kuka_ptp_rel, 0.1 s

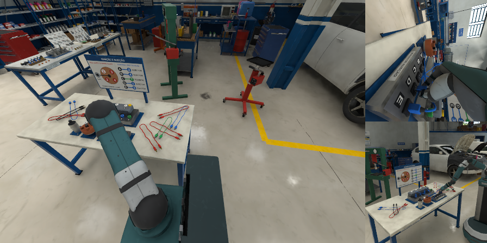R joints 49 53 99 -30 -48, 491 -515 878, -3 -64 -77, 97 -21 13, 0, tips 13 37 125, 16 58 126, 7 45 63. Torso joints 673. Base. Head -85 45. Camera -53 92 1628, 6 -71 -71, -100 -9 0

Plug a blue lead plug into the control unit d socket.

PTP_REL {A1 -0.05, A2 0.19, A3 0.05, A4 -0.23, A5 0.03}
